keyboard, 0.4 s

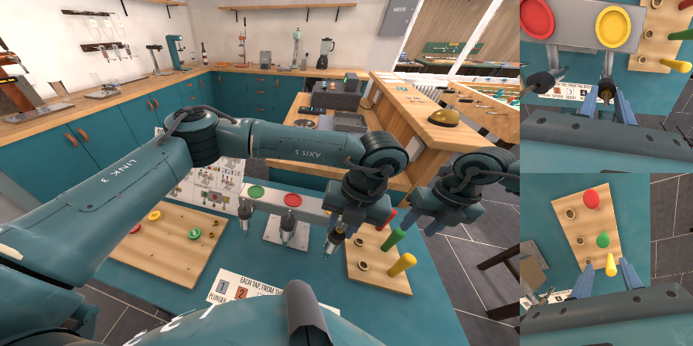R 413 404 254, 0 100 0, 96 0 -29, 46. L 187 363 226, 0 100 -1, 91 -1 -41, 30. Base. Head 11 40. Camera 590, 0 64 77, 100 0 0

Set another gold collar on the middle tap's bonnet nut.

L> a15 r55 w5 e1
